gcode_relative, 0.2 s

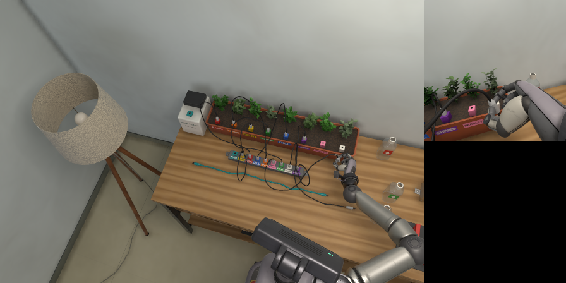R 610 -95 996, 48 69 -54, 84 -53 7, 2, tips 15 28 90, 16 48 92, 5 38 52, -8 36 47. Base. Camera -79 6 2460, 38 27 -89, 33 -93 -15

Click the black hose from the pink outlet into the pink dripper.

G91 G1 X28.1 Y10.3 Z-7.7 A7.0 B-2.3 C-2.0 S0.0
M100 (thumb) 1.1 3.0 -3.0
M100 (index) 1.0 -2.4 -2.9
